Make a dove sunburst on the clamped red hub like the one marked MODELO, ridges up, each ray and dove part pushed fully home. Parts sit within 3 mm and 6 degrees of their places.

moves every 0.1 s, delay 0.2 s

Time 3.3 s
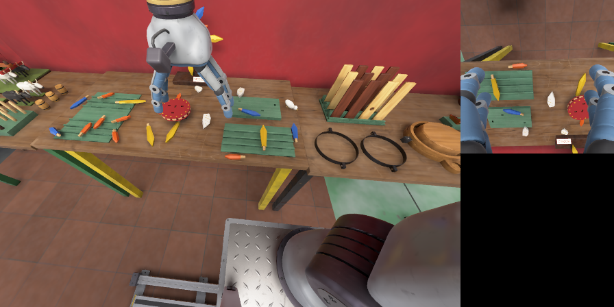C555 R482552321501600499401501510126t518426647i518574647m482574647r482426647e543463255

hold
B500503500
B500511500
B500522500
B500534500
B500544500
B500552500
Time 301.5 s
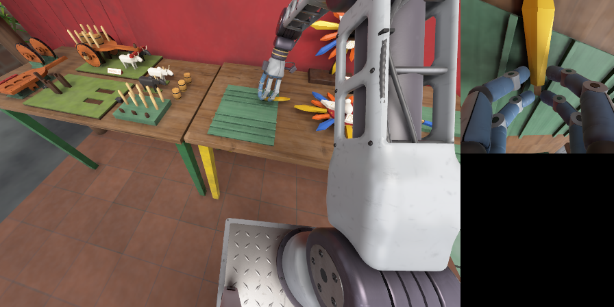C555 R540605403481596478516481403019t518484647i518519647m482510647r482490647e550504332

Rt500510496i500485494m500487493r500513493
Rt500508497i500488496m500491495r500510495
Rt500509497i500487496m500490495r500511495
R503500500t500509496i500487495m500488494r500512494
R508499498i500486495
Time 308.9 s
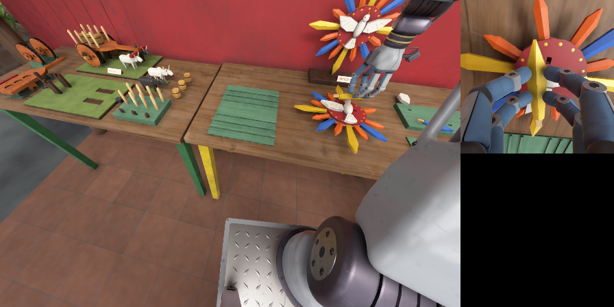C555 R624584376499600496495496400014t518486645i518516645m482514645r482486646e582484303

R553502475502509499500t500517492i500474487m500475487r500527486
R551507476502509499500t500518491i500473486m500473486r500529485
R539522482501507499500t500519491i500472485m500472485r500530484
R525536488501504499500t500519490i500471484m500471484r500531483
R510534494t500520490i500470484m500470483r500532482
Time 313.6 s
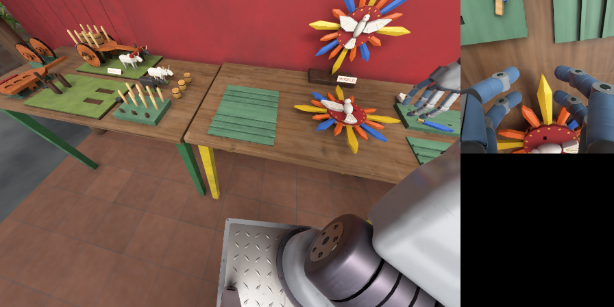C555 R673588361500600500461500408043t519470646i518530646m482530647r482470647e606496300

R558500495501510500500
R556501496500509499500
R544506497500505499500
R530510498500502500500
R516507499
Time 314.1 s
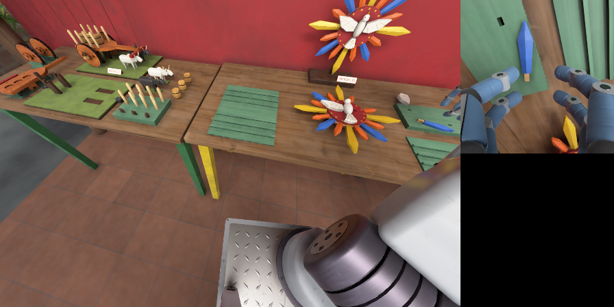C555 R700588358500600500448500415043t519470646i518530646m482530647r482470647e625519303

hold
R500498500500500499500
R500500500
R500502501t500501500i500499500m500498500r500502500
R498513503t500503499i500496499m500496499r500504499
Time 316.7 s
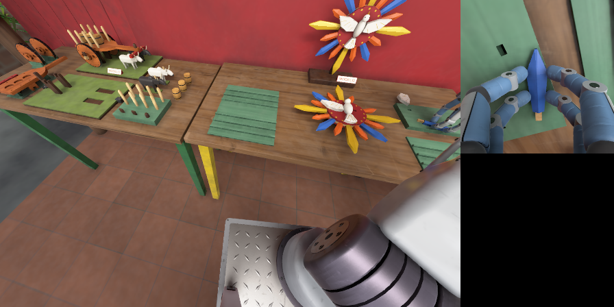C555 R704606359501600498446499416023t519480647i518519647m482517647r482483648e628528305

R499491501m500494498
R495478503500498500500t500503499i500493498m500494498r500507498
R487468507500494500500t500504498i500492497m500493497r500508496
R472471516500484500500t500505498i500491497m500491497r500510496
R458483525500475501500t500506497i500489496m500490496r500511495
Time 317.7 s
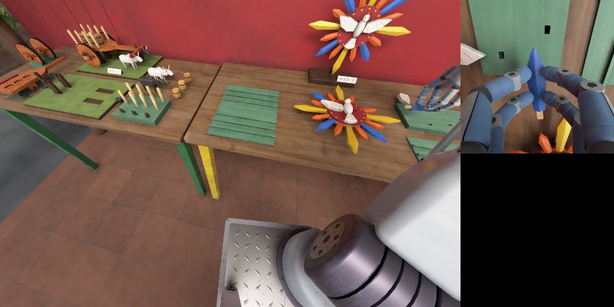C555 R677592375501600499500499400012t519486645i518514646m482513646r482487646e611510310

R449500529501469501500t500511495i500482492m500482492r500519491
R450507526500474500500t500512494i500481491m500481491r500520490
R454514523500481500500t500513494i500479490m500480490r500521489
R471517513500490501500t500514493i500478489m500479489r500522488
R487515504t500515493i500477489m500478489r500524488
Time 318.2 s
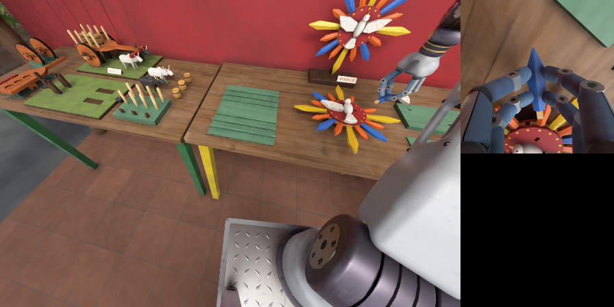C555 R653594388501600499546499411012t519486645i518514646m482513645r482487646e598504316

R496511500t500516493i500476488m500476488r500525487
R498505500501500500500t500517492i500475487m500475487r500526486
Ri500474486m500474486r500527485
Rt500518491i500472485m500473485r500528484
R500501500
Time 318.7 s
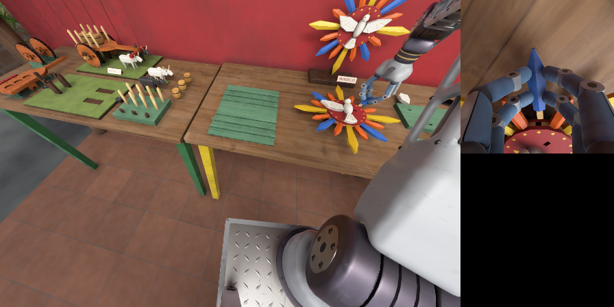C555 R647600391500600500552500414012t519486645i518514646m482513646r482487646e597504317

Rt500520490i500470484m500471484r500530483
R499500499i500469483m500470483r500531482
R496499497499503500500
R493499496499506500500
R493499496499505500500
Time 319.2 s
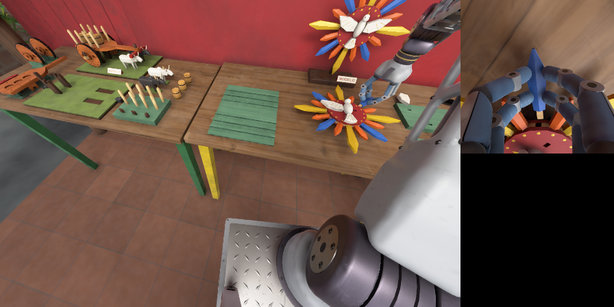C555 R646600390500600500551500414012t519486645i518514646m482513646r482487646e596503317

R495499497
R496500497
R496500497
R495500497
R495500497t500522489i500467481m500468481r500533480
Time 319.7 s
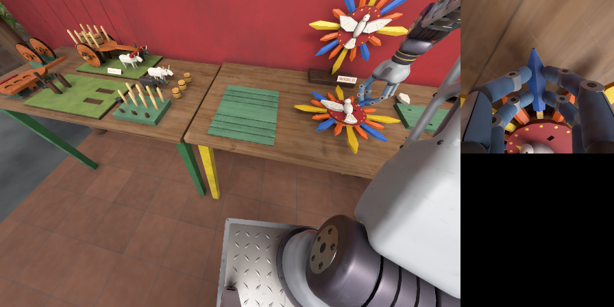C555 R643599388500600499546499411012t519486645i518514646m482513646r482487646e594501316

R494500497t500525486i500464477m500464477r500537476
R494500496t500528484i500460473m500461473r500540472
R493500496t500529482i500459471m500460471r500541470
R493500496m500459471r500542470
R493500496
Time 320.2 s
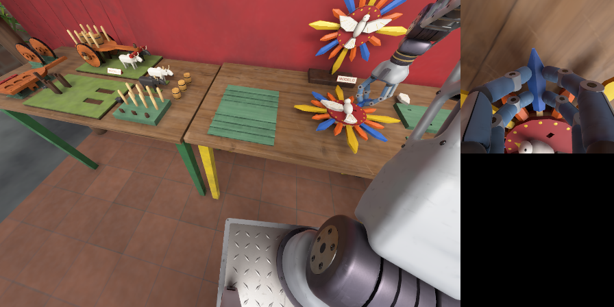C555 R641599387501600499546499411012t519486645i518514646m482513646r482487646e593499315

R493500496
R494500497
R494501497
hold
R495501497
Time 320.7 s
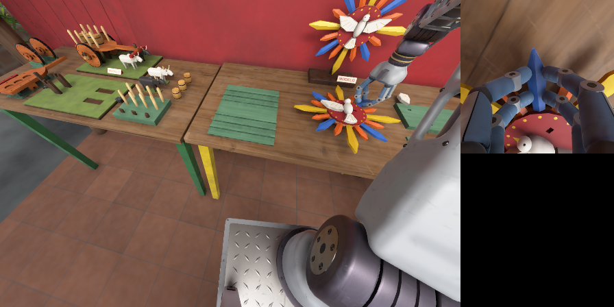C555 R639599386501600500546499411012t519486645i518514646m482513646r482487646e592497314

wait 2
R498501498t500525485i500463475m500463475r500538474
R500500499t500509495i500483490m500483490r500517490
R500500499t500488501i500509500m500510500r500490500
R500500499t500480502i500520501m500520501r500480501
Rt500478502i500524502m500524502r500477501
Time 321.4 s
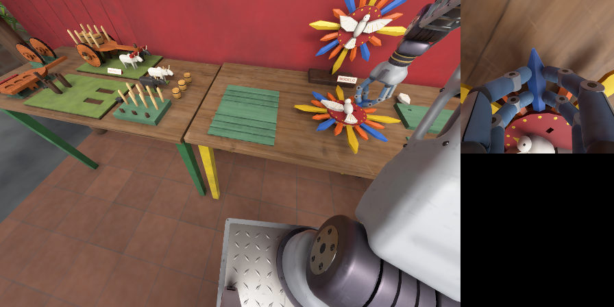C555 R639599386500600499546499411017t519482645i518515644m482515644r482484645e592498314

R500499500t500488501i500516502m500516502r500484501
R500496500t500497500i500505500r500493500
R500493501t500501500m500505501
R499485505500496499500m500503500
R496480511499489500500m500500499r500501500
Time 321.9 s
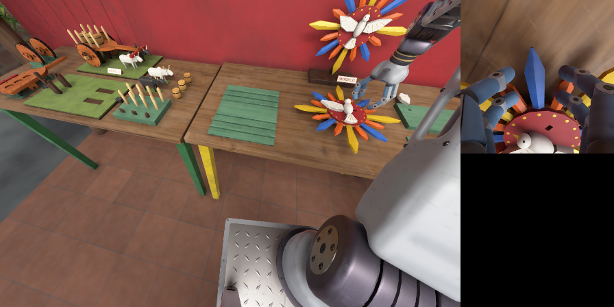C555 R639597386500600499546499411053t519465647i518534647m482534647r482466646e592497314

R493481522498477500500
R492487531497467500500m500499500
R490493536497462501500
R490498537497463501500
R491505531498473501500
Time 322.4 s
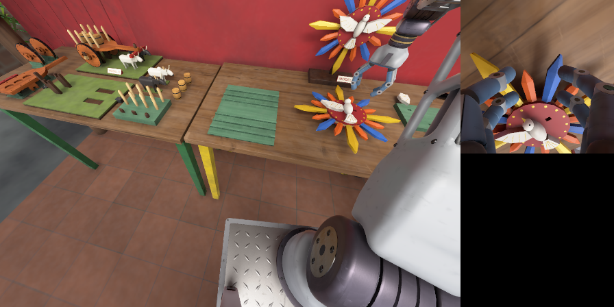C555 R635589400501600495584497446052t519466647i518534646m482534647r482466646e590504321

R493510522499484501500
R497508512500493500500
R499503504
hold
hold
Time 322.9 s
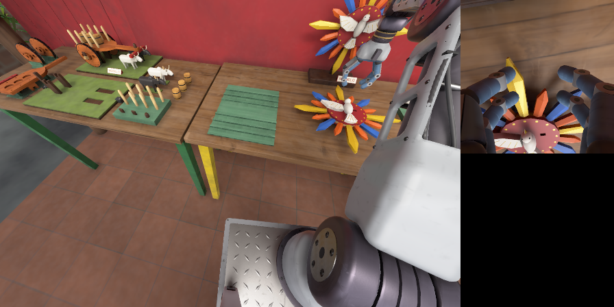C555 R633592408501600494594496466052t519466647i518534646m482534647r482466646e590514329

B500499500
B499493500
B497482500
B496469500
B494457500
B493448500
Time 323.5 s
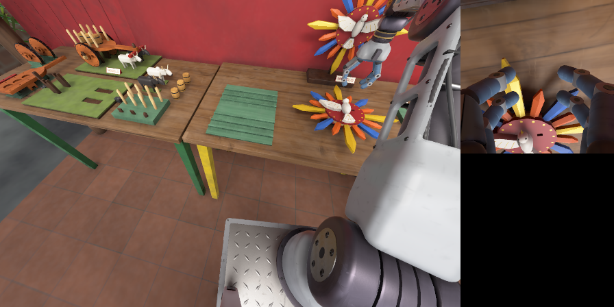C555 R633592408502600494594496465052t519466647i518534646m482534647r482466646e592514329

B492441500
B491437500
B491436500
B492438500
B492442500
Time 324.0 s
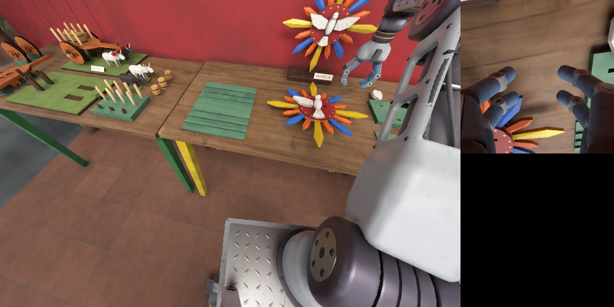C555 R633592408501600494594497465052t519466647i518534646m482534647r482466646e590514329

B493450500
B495460500
B496472500
B497484500
hold
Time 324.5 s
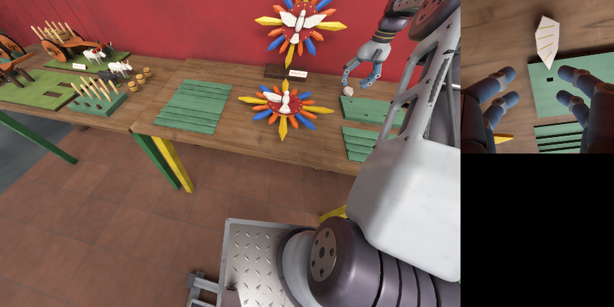C555 R633592408501600494594497465052t519466647i518534646m482534647r482466646e591514329

hold
hold
hold
hold
R502494510
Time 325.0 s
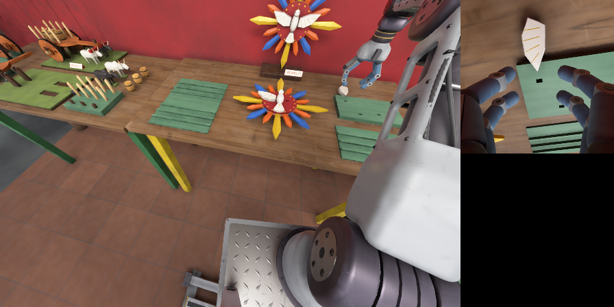C555 R633592408501600494594497465052t519466647i518534646m482534647r482466646e590514329

R505490521
R506498526
R505508523
R502509514
hold
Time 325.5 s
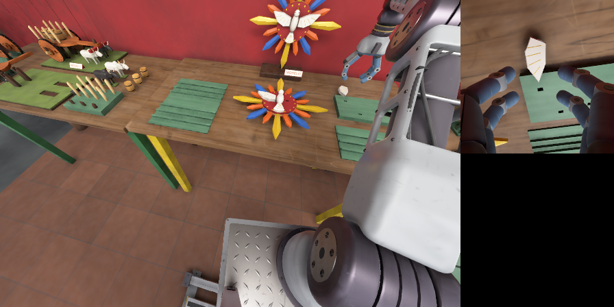C555 R635591418501600494594497465052t519466647i518534646m482534647r482466646e593530337

hold
hold
hold
hold
hold
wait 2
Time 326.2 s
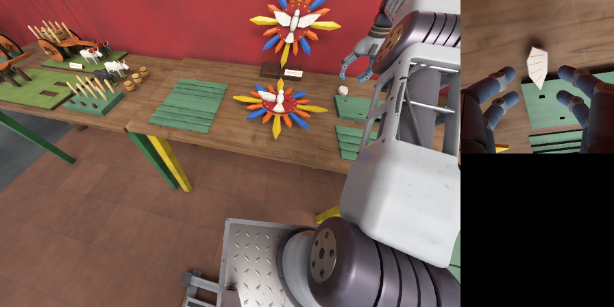C555 R635592419501600494594497465052t519466647i518534646m482534647r482466646e593533338

R500513499500500501500t500502500i500498500m500498500r500502500
R500526498500500502500t500506499i500492499m500491499r500508499
R500533498t500502500i500498500m500498500r500502500
R500531498500500501500i500501500r500499500
R500523498
R501512499t500499500m500502500
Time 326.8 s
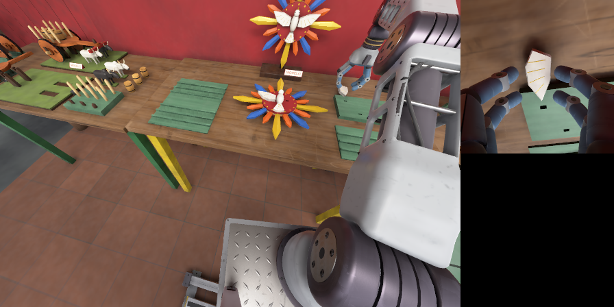C555 R635604418499600494594498465045t519469647i518530646m482530646r482470646e594533338

R500504500
R500502500
hold
hold
Rt500511500i500494501m500493500r500506501
hold
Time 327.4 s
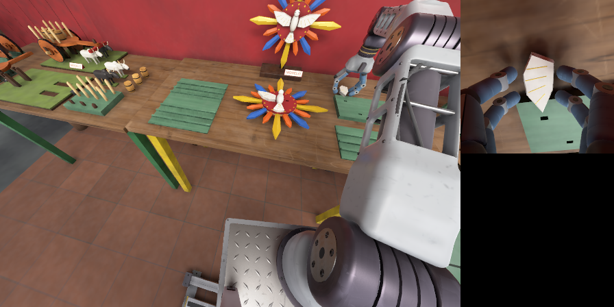C555 R635608418499600494594499465048t519468647i518532646m482532647r482468646e594533338

Ri500494500m500493500r500506500
Ri500493500m500495500r500506500
Rt499504499i500492499
Rt499506499
Rt499508499
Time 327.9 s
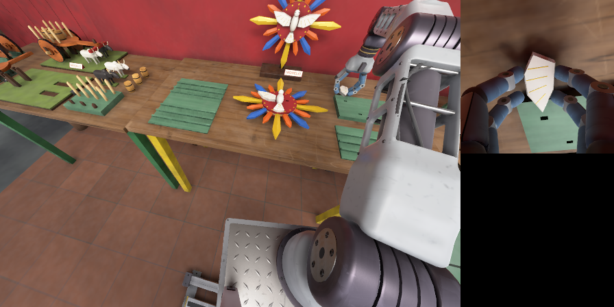C555 R635607418499600494594499465034t519477647i518527647m482524647r482475647e594533338

Rt500509498
Rt500510497m500498500
Rt501511496m500497500
hold
hold
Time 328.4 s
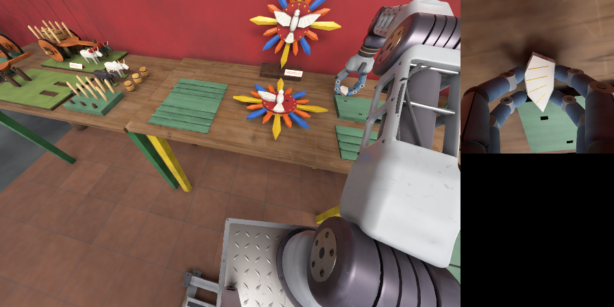C555 R635607418499600494594499465033t518479647i518528648m482524647r482477647e594533338

R500496500
R500489500
R499476499500498500500
R499468499500496500500
R499476499
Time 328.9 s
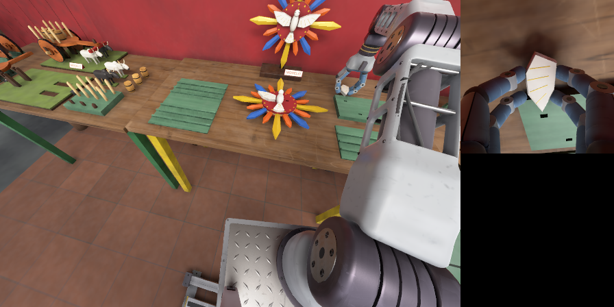C555 R635603417499600494594499466033t519480646i518529648m482524647r482477647e594532337

hold
hold
hold
R484488494500485501500
R468479486501469502500
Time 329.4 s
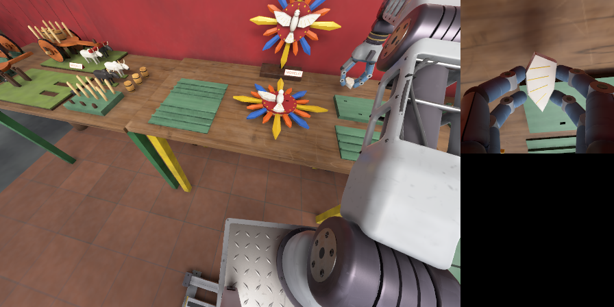C555 R635596417499600494596499471033t519480646i518529648m482524647r482477647e593530337

R458479482502461502500
R457492481501460502500
R456494481501459501500
R456495480501459501500
R456497481501459501500
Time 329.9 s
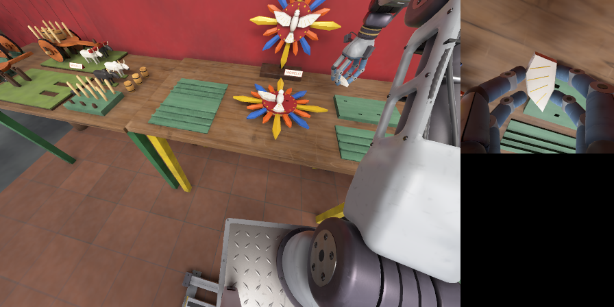C555 R615589409500600496594502535033t519480646i518529648m482524647r482477647e580504326

R457497481501459502500
R457496481501459501500
R456496481501459501500
R456497481501459501500
R456497480501460501500
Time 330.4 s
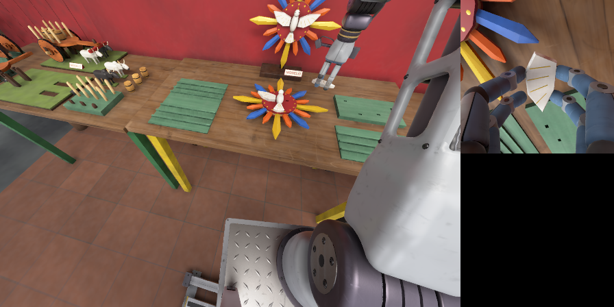C555 R589587397500600499537501593033t519480646i518529648m482524647r482477647e568489315

R454498479501464500500
R455500481500470500500
R468504486500482500500
R483507492
R493506497
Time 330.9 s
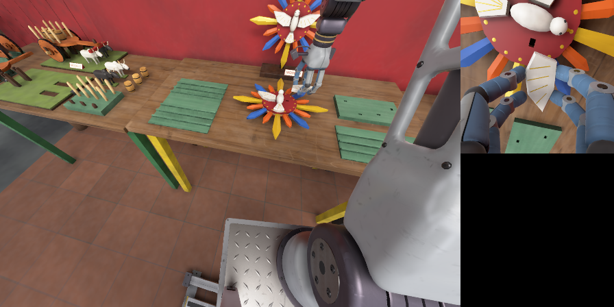C555 R569587389501600500487500599033t519480646i518529648m482524647r482477647e557480306

R497503500
R499501500
hold
hold
hold
R499504498501498500500
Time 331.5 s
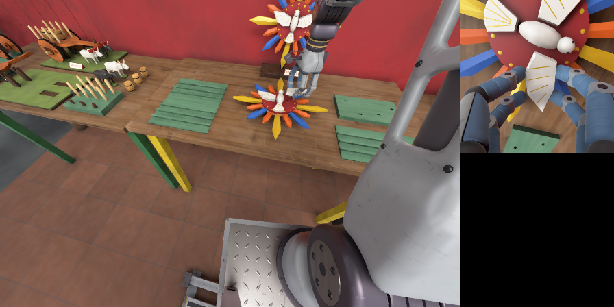C555 R567589388500600500487500599033t519480646i518529648m482524647r482477647e556480306

R498507496502497500500
R498508496503496500500
R499507497503496500500
R499507498502498500500
R499505499
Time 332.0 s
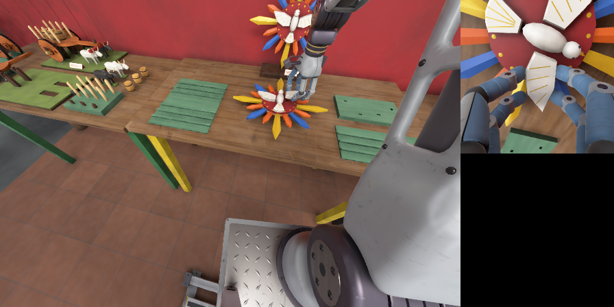C555 R566592386500600504481496598033t519480646i518529648m482524647r482477647e556479305

R500505500
R500505500
R500505500
R500504500
hold
